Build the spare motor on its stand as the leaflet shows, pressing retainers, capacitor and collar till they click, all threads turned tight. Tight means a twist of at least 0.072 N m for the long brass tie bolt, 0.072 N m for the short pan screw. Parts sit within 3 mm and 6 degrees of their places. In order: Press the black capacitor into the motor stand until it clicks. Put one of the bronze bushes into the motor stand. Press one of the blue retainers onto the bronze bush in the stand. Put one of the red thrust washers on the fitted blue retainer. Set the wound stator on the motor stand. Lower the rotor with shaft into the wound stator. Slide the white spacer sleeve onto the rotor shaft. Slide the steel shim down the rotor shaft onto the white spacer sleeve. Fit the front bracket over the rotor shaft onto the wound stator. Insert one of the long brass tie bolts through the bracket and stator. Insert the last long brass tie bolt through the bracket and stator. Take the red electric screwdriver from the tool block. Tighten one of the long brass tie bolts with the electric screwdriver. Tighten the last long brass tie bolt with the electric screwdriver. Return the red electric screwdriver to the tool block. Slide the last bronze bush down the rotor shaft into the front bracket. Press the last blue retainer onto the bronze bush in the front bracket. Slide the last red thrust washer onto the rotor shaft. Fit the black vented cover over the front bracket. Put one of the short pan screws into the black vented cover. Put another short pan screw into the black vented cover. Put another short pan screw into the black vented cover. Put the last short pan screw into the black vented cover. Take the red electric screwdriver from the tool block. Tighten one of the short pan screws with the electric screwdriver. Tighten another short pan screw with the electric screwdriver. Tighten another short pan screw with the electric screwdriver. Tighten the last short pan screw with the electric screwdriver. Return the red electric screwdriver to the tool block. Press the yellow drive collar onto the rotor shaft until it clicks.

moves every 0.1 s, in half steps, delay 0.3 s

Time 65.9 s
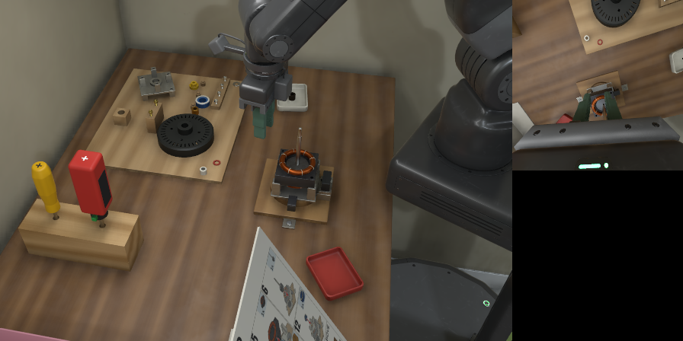C544 R499672452501600500535500594025e549539445

R430564516501490502500
R439558514500492500500
R452546512498496501500
R471528508
R490510503
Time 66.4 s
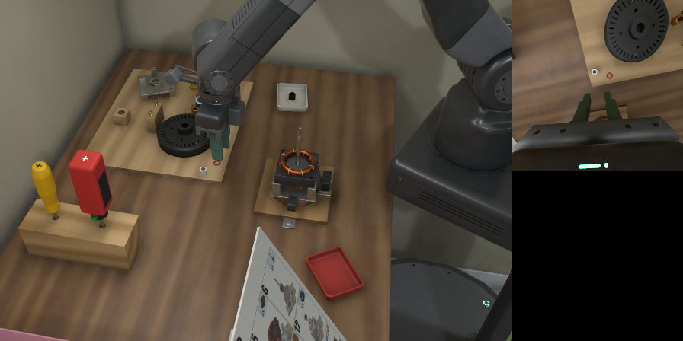C544 R480690456501600500527499596025e527555446

R500500500501500502500
hold
hold
hold
hold
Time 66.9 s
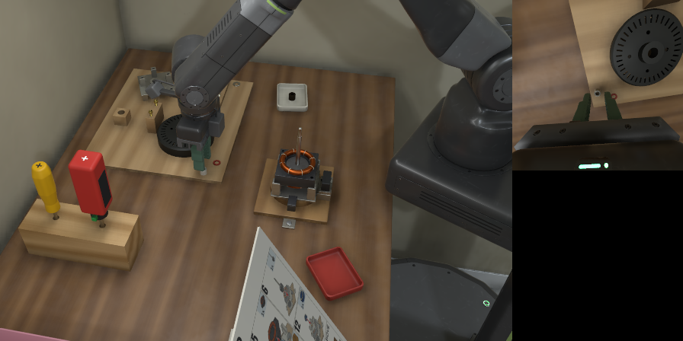C544 R474696458500600500526500597025e523559446

R503496500
hold
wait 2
R502512499500490500500
R502524499500482500500
R503524500500488500500
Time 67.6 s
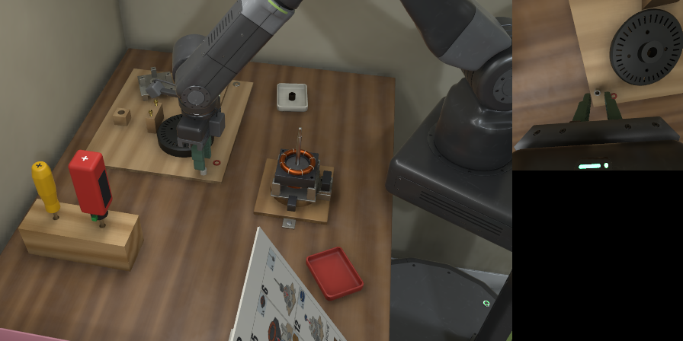C544 R474695458500600500526500597025e523559446

R503518500
R503510500
hold
hold
R503498500500498500484
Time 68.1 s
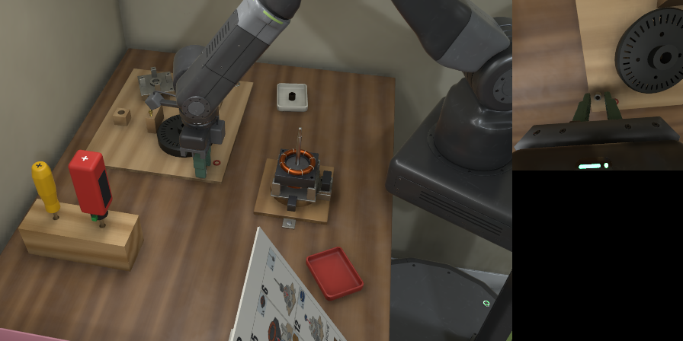C544 R474701458500600500518500598025e520563446

hold
hold
hold
hold
hold
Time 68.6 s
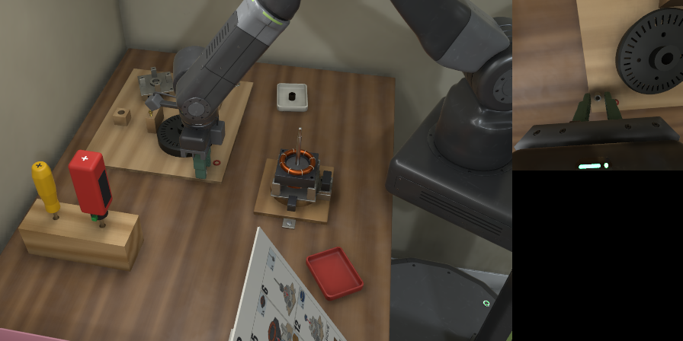C544 R474701458500600500517500599025e520563446

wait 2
R513470498
R526442496
R547426491
R567426487500496500500
R576426485500494500500
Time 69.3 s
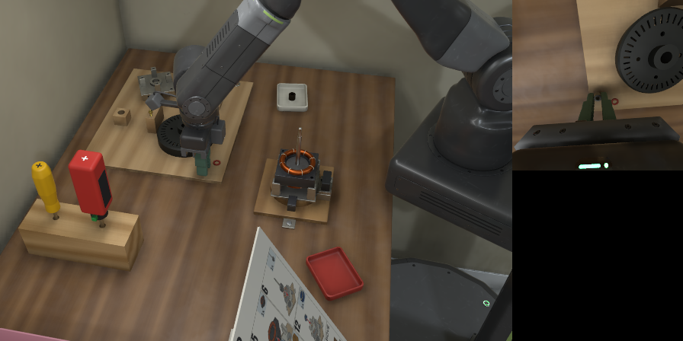C544 R475697457500600500517500598013e525557446

R576428485500494500500
R576430485
R577430484499496498500
R577428484499496498500
R576428485499496498500
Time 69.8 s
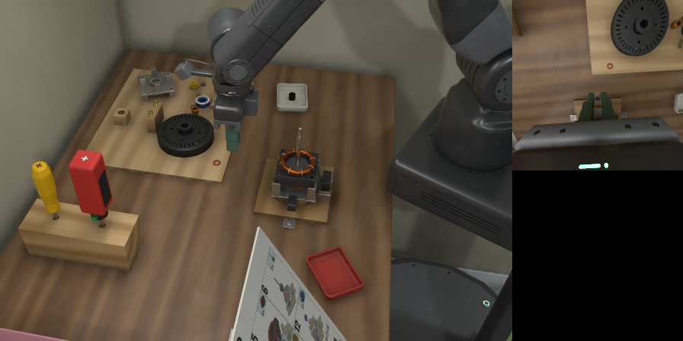C544 R493677454499600500514500599013e547540445

R576432485500494500500
R571440486500494500500
R552468490
R531498495
R513508498
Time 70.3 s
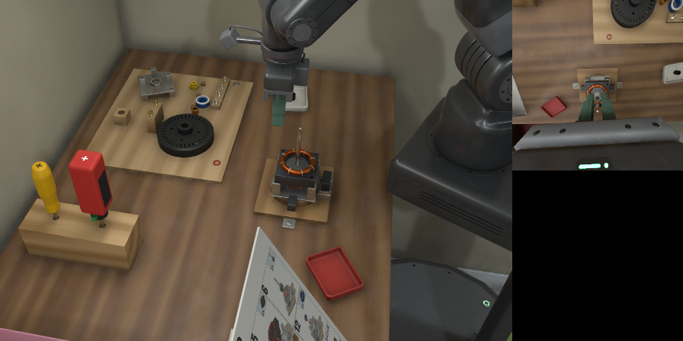C544 R514658449499600500509500600013e577528448

hold
hold
hold
hold
hold
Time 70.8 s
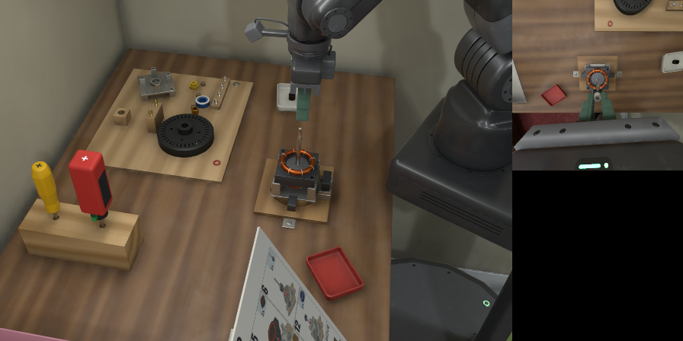C544 R520656448500600500508500600013e580527448

R498500501
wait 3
R501516502
R501532502
R500540500
R503542500
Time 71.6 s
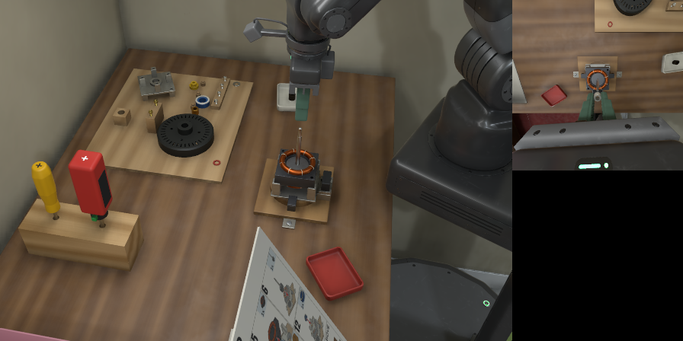C544 R520658448500600500508500600013e578527448

R503532500500500500500
R501516502
R501508502
R501506502
R500504500
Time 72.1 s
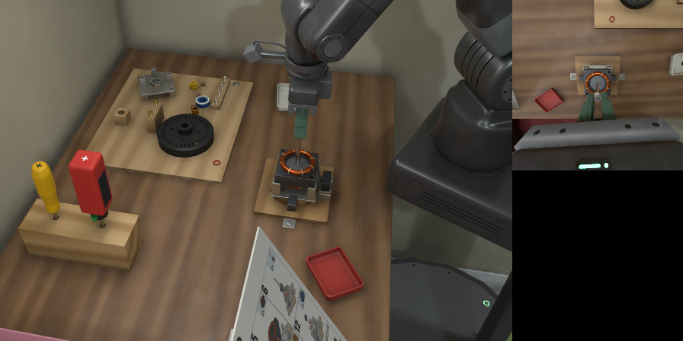C544 R520667448500600500508500600013e569530445

hold
hold
hold
R501516502
R501536502
R501550502
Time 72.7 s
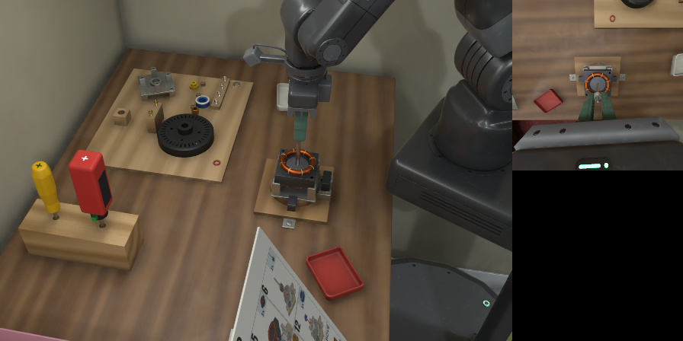C544 R520668448500600500508500600013e568530445

R503554500
R503550500
R500540500
R500524500
R501512502
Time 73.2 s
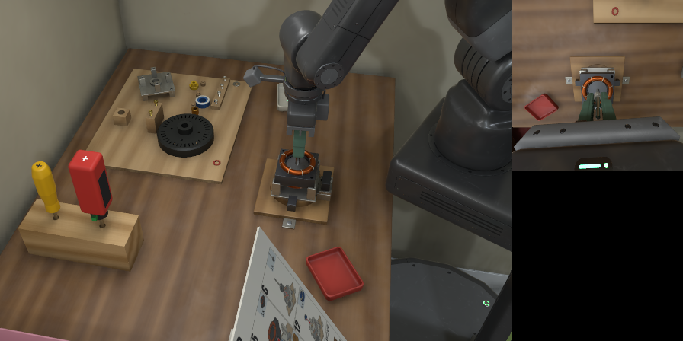C544 R520681448500600500508500600013e554536441

hold
hold
R503500500
hold
R503500500500500500510
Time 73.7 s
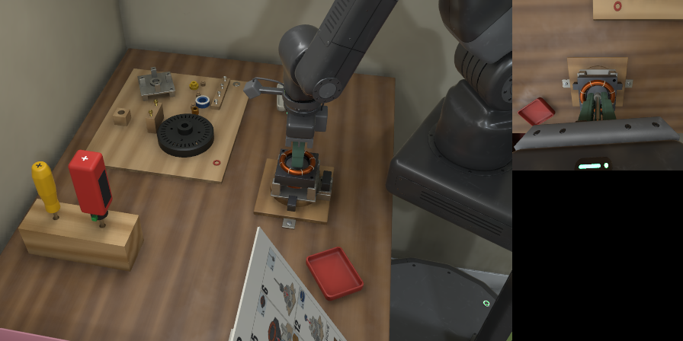C544 R520684448500600500508500600013e550539440

R501500502500500500507
hold
hold
hold
hold
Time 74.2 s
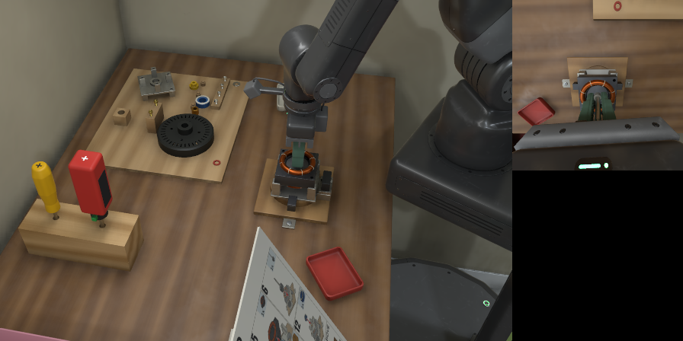C544 R520684448500600500508500600013e550539440

R503494500
R503470500
R501440502
R501414502
R501404504
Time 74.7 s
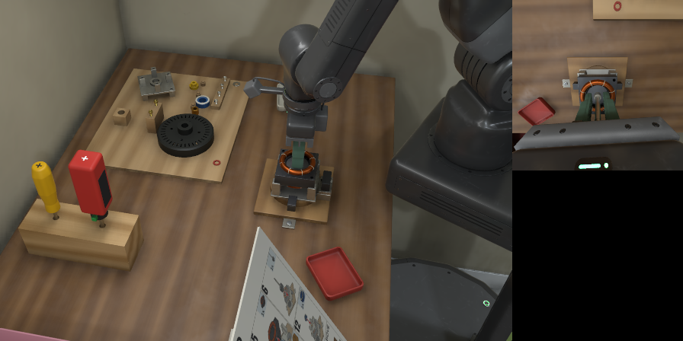C544 R520682448500600500508500600020e553537441

R494410519
R486426539
R478470565499504498500
R469514584500506500500
R465538592502506499500
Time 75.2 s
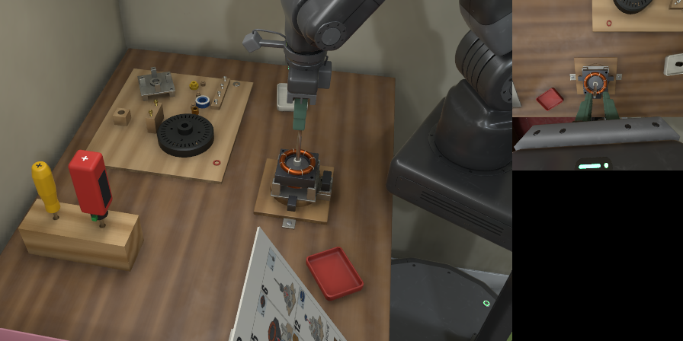C544 R518659452499600500508500600020e576528449

R466542591502506499500
R466542591502506499500
R468542589501506502500
R468542589501506502500
R469542591
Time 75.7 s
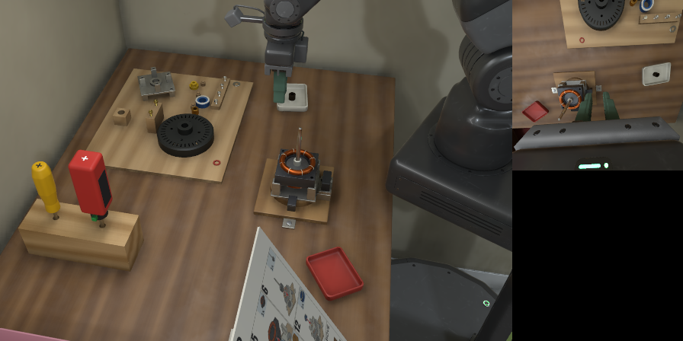C544 R509666476501600499514501599020e560533457

R468542592503504500500
R468542589503506500500
R468542589501506502500
R468542589501506502500
R470540588
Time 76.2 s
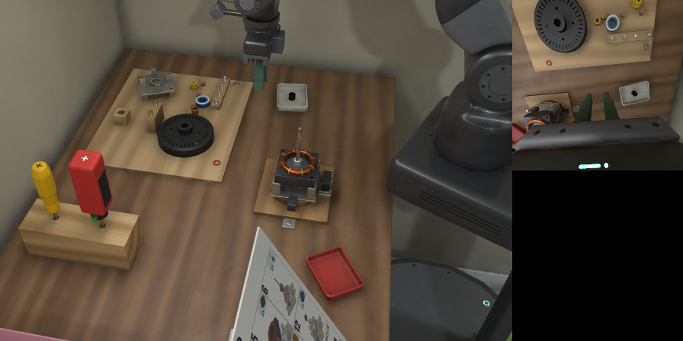C544 R500678500500600500519500598020e544543471

R469540587500504500500
R470544585500506500500
R471548580503506500500
R481546556503504500500
R491542531501502502500
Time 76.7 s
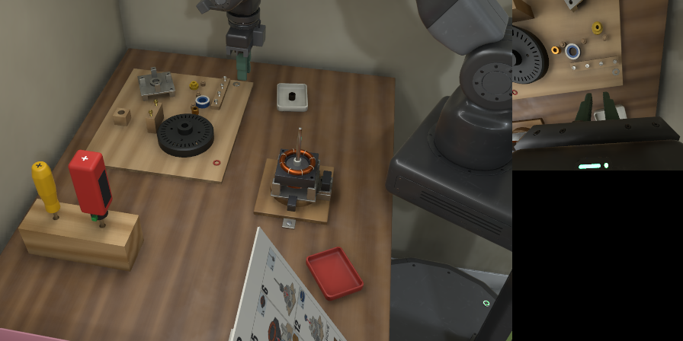C544 R491689525500600499524501597020e532557488

R497524512
hold
hold
hold
hold
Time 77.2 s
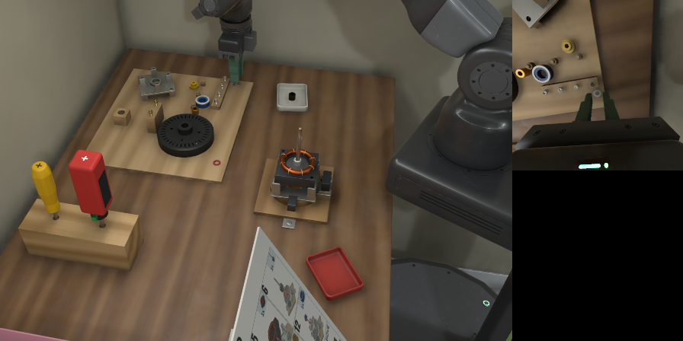C544 R488698533500600500526500597020e527565494

R502500499
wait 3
R502514499
R502526499
R502524499
R502510499
R502502499
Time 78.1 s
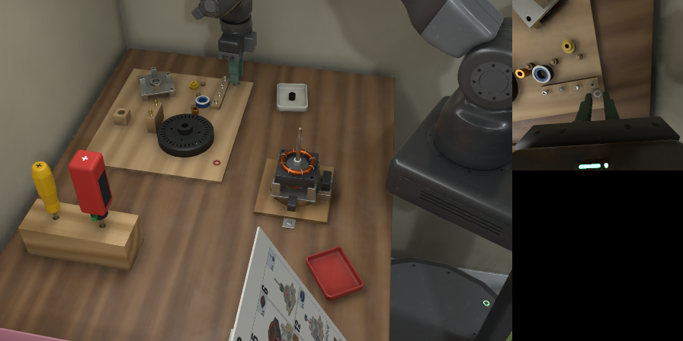C544 R488700533500600500526500597020e526567495

hold
hold
hold
R502500499500500500495
hold
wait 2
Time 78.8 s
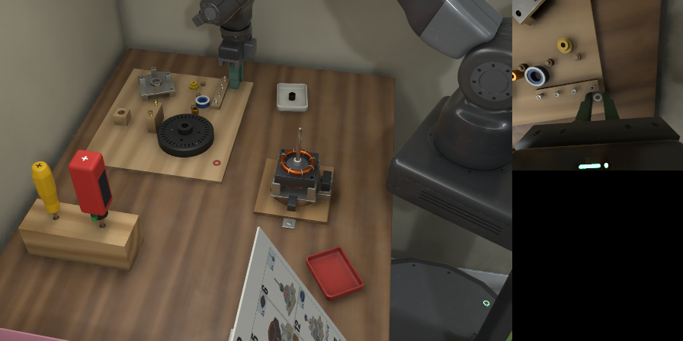C544 R488703533500600500526500597020e525568495

hold
hold
R506468491
R509438479
R518428453
R529436427500498500500
